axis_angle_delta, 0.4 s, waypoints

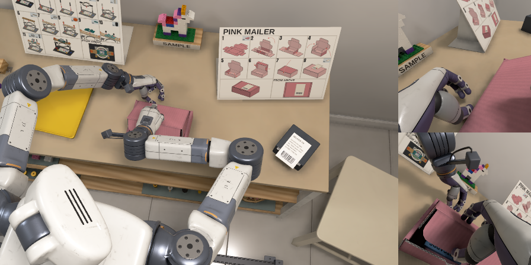R 484 22 129, 19 0 -98, 98 2 19, 59, tips 15 9 124, 24 83 125, 6 83 125, -10 40 66, -21 39 59. L 614 42 47, -28 -41 -87, -82 57 0, 19, tips 14 -30 124, 24 -64 126, 6 -64 125, -10 -40 66, -22 -40 60. Base. Camera 48 -254 1330, 34 8 -94, 23 -97 0

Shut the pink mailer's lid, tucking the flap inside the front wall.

right position: 0.7 -0.1 -2.6; rotation: 0.03 -1.00 -0.04 1.6; gripper: 4.7; thumb: 0.1 0.3 0.0; index: 0.0 0.0 0.1; ring: 0.0 0.0 0.0; little: 0.0 0.0 0.0
left position: 0.0 0.0 0.0; rotation: 0.19 -0.40 0.90 0.1; gripper: 2.1; thumb: 0.2 0.2 0.0; index: 0.0 0.0 0.0; ring: 0.0 0.0 0.0; little: 0.0 0.0 0.0
base: 0.0 0.0 0.0
